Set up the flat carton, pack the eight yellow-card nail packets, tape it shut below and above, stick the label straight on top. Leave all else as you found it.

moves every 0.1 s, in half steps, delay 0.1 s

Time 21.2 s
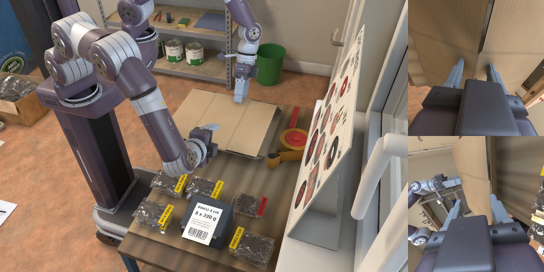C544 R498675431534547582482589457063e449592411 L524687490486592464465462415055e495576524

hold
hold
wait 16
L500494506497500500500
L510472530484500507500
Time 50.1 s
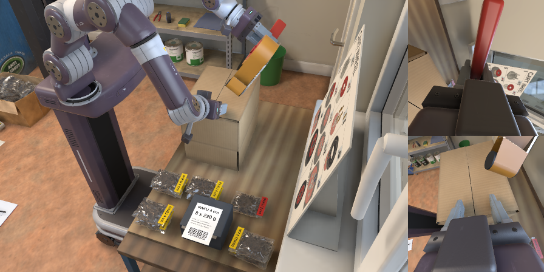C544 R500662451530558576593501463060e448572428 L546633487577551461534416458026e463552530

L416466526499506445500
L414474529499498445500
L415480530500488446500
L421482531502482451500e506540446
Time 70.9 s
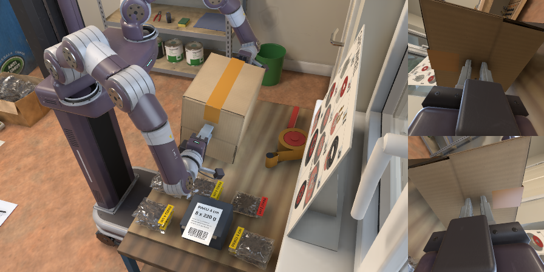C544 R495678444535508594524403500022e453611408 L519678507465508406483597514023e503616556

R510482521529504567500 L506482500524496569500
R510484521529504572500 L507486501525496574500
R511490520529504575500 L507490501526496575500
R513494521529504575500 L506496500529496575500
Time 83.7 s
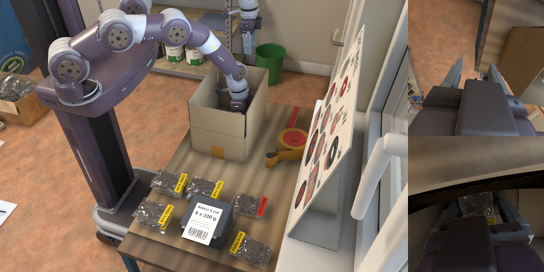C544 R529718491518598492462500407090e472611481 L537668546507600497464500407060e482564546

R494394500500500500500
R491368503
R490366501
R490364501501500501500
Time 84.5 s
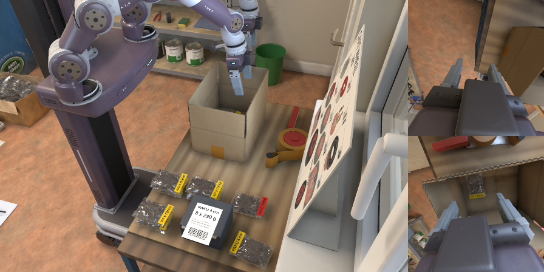C544 R525671489518598494462501408090e460577477 L537669546507600497464500407060e482564546

R436452389507500518500
R429466376508502520500
R429472374506502520500
R430484372503502514500
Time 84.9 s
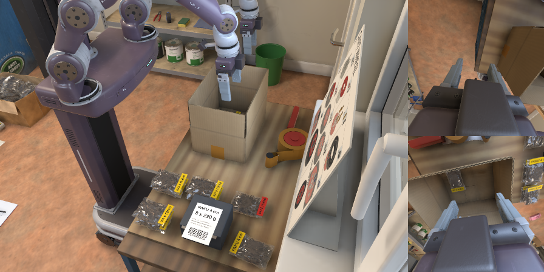C544 R512661466505600499461501408090e453565464 L537668546507600497464500407060e482564546

R433496369500502508503
R435504371
R434512376500502503500
R439534389
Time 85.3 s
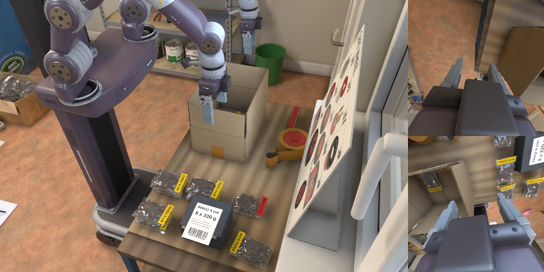C544 R499661439501600501460501408093e446560450 L537668546507600497464500407060e482564546

R446558408e507514448 Le501502499
R451586430497502503500
R457608447
R458620457499502501500
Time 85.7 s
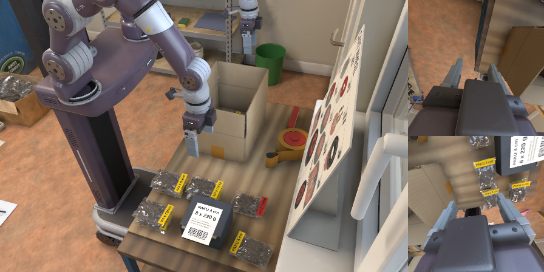C544 R488676422499600501459501409093e446562439 L537668546507600497464500407060e482564546

R461614463499502499500
R472572477
hold
hold
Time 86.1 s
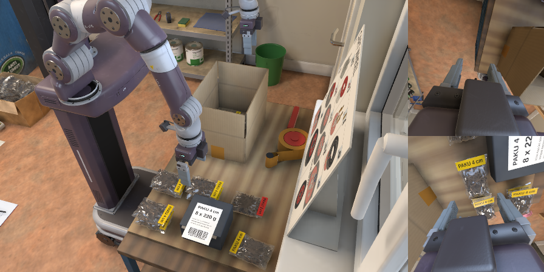C544 R482695415500600501458501409093e453575430 L537668545507600497464500407060e482564546

hold
R501544499500498500500 Le494508500
R501586496500496500500
R501590496500496500500
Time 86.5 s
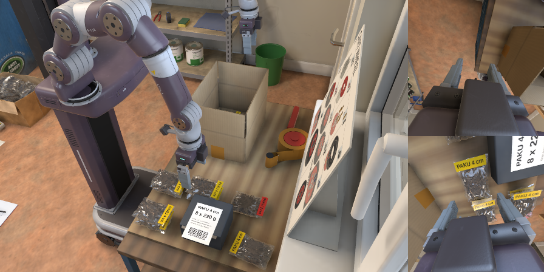C544 R482701415500600501459501409093e454578429 L537669546507600497464500407060e482565546

R500568497
R497538500
R496512501
hold
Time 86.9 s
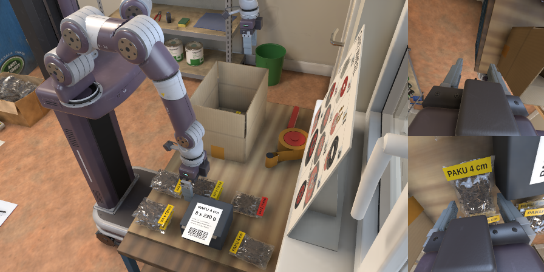C544 R482713415499600501460501408093e459591426 L537668546507600497464500407060e481565546

R499498501499498499492
hold
R500500500500500500492
hold
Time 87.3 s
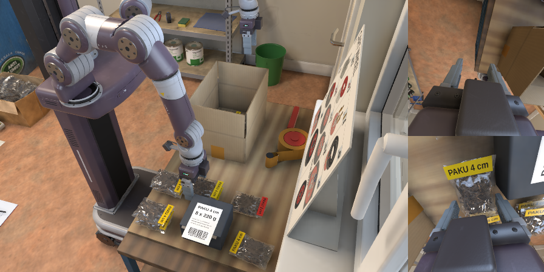C544 R482714415500600501461500408077e459591426 L537668546507600497464500407060e482565546

R497498500501500499492
hold
R497498500500500500492
hold
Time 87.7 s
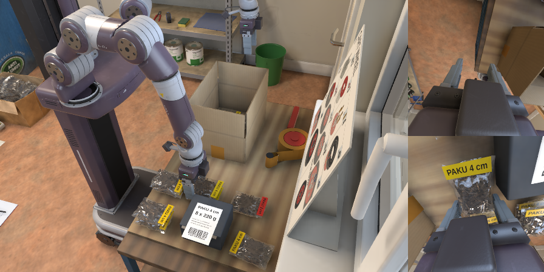C544 R482714415500600501461501408074e459591426 L537668546507600497464500407060e481565546

hold
hold
hold
R499498499
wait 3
R500456500
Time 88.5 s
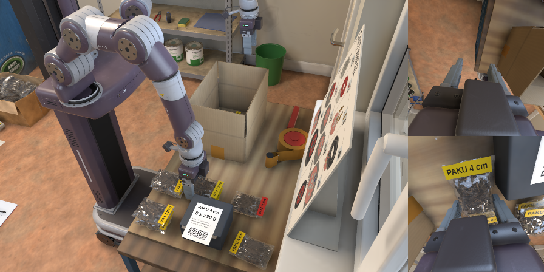C544 R482714415500600501461501408074e459591426 L537668546507600497464500407060e481565546

R500412503
R503388509
R507380518
R511372526
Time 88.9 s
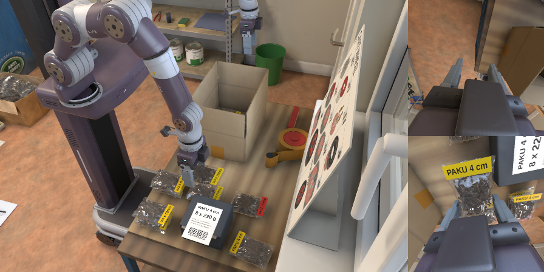C544 R483696416500600501461501408074e454579429 L537668546507600497464500407060e481565546

R515366530
R518366533
R520368537
R524386550
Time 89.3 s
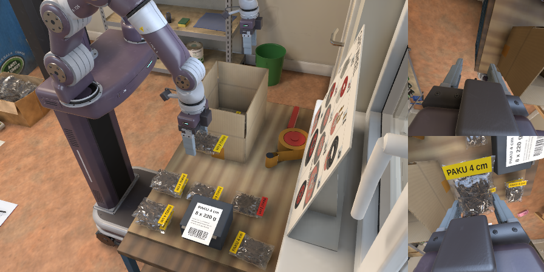C544 R487668422500600501461501408074e443562439 L537668546507600497464500407060e482565546

R529408564
R538436584499498499500
R546462601500498497500
R553484616501500496500
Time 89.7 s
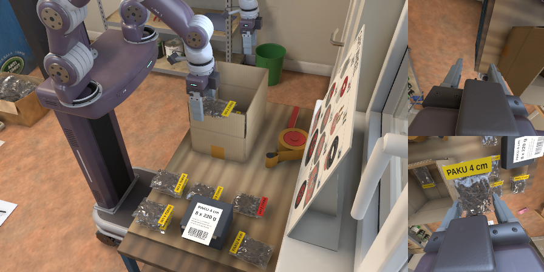C544 R494651437500600499462500408074e437555448 L537668546507600497464500407060e482565546

R556496625500500494500
R554502626499500493500
R549504618499500490500
R529502572
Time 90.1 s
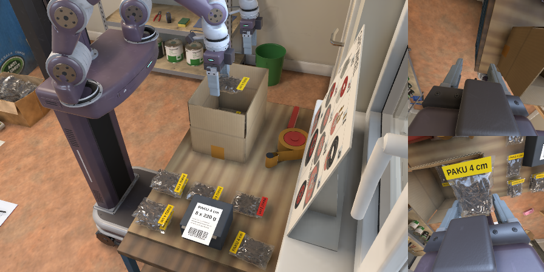C544 R507651466504600497461499408074e445558462 L537668546507600497464500407060e481565546

R510498527
hold
hold
hold
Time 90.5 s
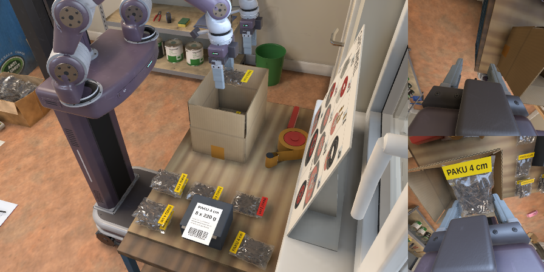C544 R509652469506600498462500408074e445559463 L537668546507600497464500407060e481565546

hold
R501548499500500503500
R501598496501500504500
R506620494501500504500
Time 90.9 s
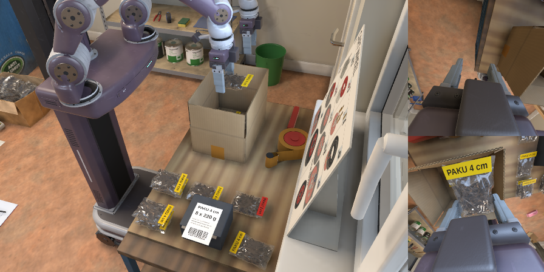C544 R509659469504600498462500408074e448561463 L537668546507600497464500407060e482565546

R506620494503500503500
R503618494503500503500
R499614496503500503500
R500610497501500501500
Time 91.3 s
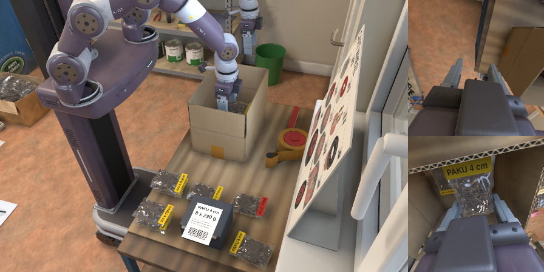C544 R510685468500600500462500408074e460575463 L537668546507600497464500407060e481565546

R499610499
R499606499
R497596500
R497576500
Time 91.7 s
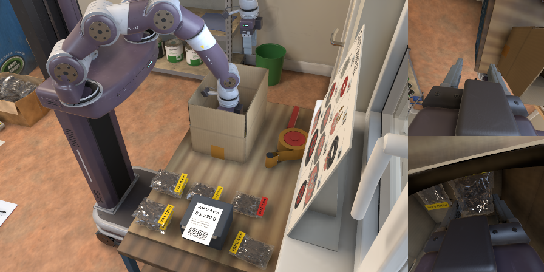C544 R510708468498600500462500408074e469592464 L537668546507600497464500407060e481565546

R499554499501500499516
R496530499
hold
hold
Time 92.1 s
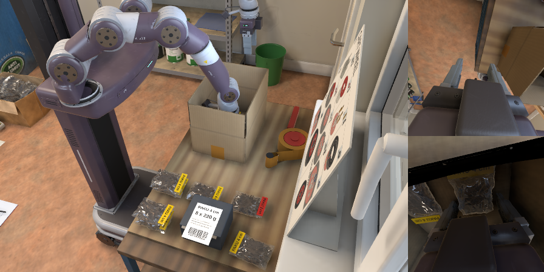C544 R510719468499600501462500408090e473603464 L537668546507600497464500407060e481565546

R499498499
hold
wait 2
R497444500
R497388500
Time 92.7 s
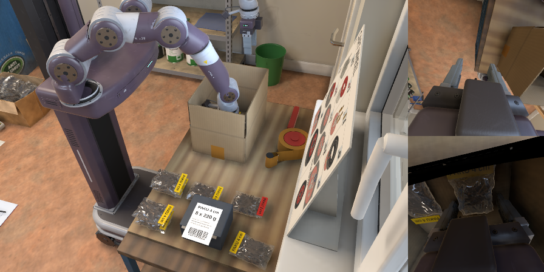C544 R510719468499600501462500408090e473603464 L537668546507600497464500407060e481565546

R497364500
R496362501499500499500
R494360506497500497500
R491358508497500497500
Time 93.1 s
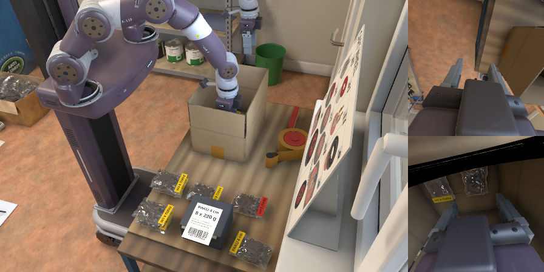C544 R510693468500600501462501408090e464582463 L537668546507600497464500407060e481565546

R489354508497500497500
R483364500499500496500
R462406464
R440452427500500503503
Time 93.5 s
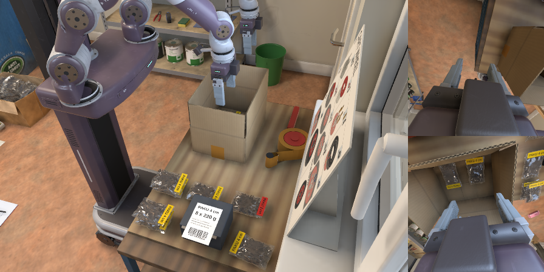C544 R509663470504600499462501408090e450564463 L537668546507600497464500407060e482565546

R423486399
R412506385501502504500
R410516383501502507500
R412524388501500507500
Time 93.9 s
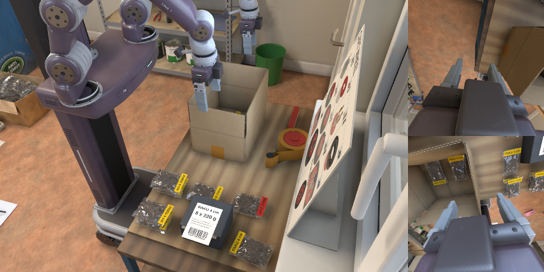C544 R494658450503600500461501408093e438556454 L537668546507600497464500407060e482565546

R414544402501500510500
R420566422504502513500
R424592440506502517500
R428608453507500518500
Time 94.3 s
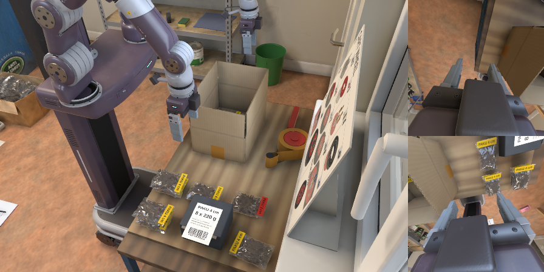C544 R477668430497600504461502408093e436557444 L537668546507600497464500407060e482565546

R430616460507500518500
R434610467506500517500
R456568481503500511500
R483524494
